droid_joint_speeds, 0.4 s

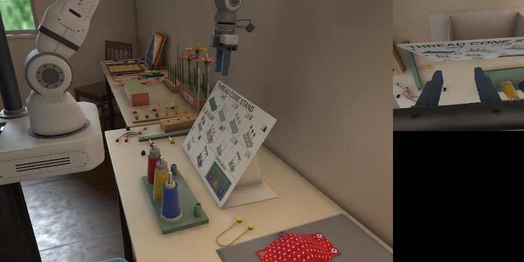R joints -7 27 95 0 61 7, 591 65 330, -6 -1 -100, 0 -100 1, 46. Torso joints 590. Base. Camera 156 -894 576, 31 86 -41, 94 -34 1

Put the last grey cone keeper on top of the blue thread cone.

[-0.32, 0.47, -0.60, -0.01, 0.02, 0.33, 0.58, 0.000, 0.000, 0.000, 0.000]
